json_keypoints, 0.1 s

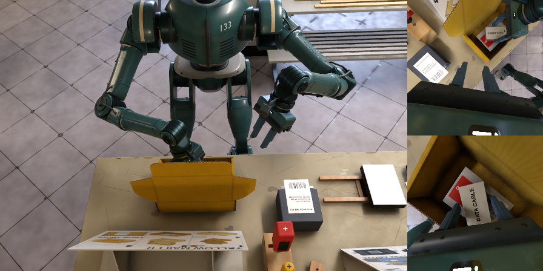R 528 -46 54, 22 26 -94, 77 -64 0, 69. L 494 148 224, 25 -37 -89, -83 -55 0, 36. Base. Camera 1124 22 1090, -60 -3 -80, 0 100 -4
{"right": {"points": [501.5, -77.0, 167.3, 493.7, -17.4, 54.4, 561.9, -74.6, 54.5]}, "left": {"points": [463.7, 193.1, 331.6, 470.6, 132.9, 224.4, 516.9, 163.6, 224.5]}, "base": [0.0, 0.0, 0.000]}

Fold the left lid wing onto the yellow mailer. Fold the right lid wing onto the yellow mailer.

{"right": {"points": [501.3, -83.0, 202.1, 491.6, -23.7, 89.1, 561.6, -78.7, 89.3]}, "left": {"points": [509.4, 202.2, 337.2, 508.9, 140.2, 230.8, 558.7, 164.7, 230.8]}, "base": [-0.1, 0.2, 0.000]}
